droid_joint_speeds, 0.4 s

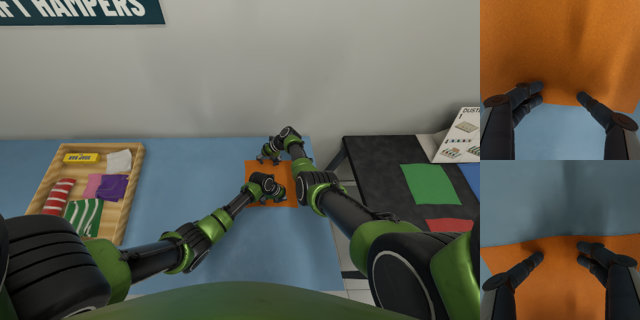R joints 0 32 35 42 -72 75, 617 -151 17, 1 -1 -100, 0 -100 1, 49, tips 0 -33 145, 12 33 146, -12 33 146. L joints -43 12 67 34 -55 119, 404 -150 17, 0 1 -100, 0 -100 -1, 49, tips 0 34 145, 12 -33 147, -12 -33 147. Torso joints 761. Base. Head 0 60. Camera 99 -1 950, 50 0 -87, 0 -100 0

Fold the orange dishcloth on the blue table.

[0.00, 0.01, -0.02, 0.00, 0.00, -0.01, 0.68, 0.000, 0.017, -0.002, 0.000, -0.011, -0.001, 0.000, -0.011, -0.001, 0.00, 0.00, 0.00, 0.00, 0.00, 0.00, 0.69, 0.000, -0.019, -0.003, 0.000, 0.014, -0.003, 0.000, 0.012, -0.003, -0.001, 0.000, 0.000, 0.000, 0.00, 0.00]
